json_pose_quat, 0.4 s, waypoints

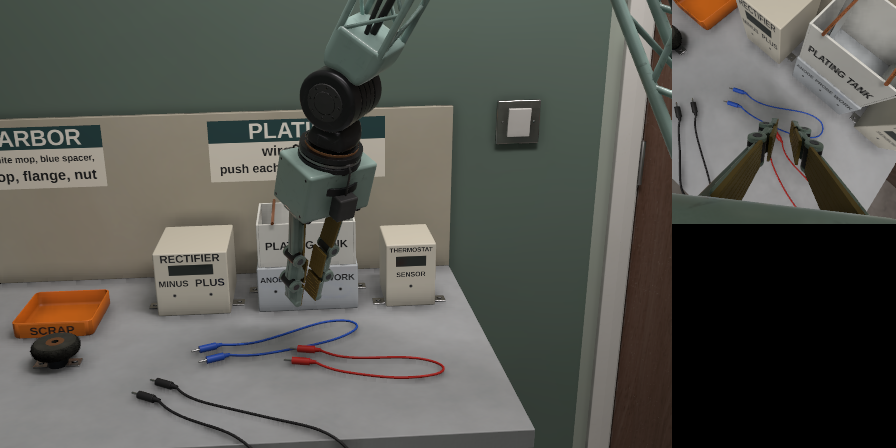R 717 138 109, 34 0 -94, 6 -100 2, 25. Base. Camera -244 693 584, 80 -51 -32, -55 -84 -2
{"arm": {"position": [0.717, 0.138, 0.109], "rotation": [0.004, 0.985, 0.032, 0.172], "gripper": 0.025}, "base": [0.000, 0.000, 0.000]}

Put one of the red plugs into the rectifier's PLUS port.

{"arm": {"position": [0.699, 0.143, 0.097], "rotation": [-0.012, 0.983, 0.086, 0.164]}}
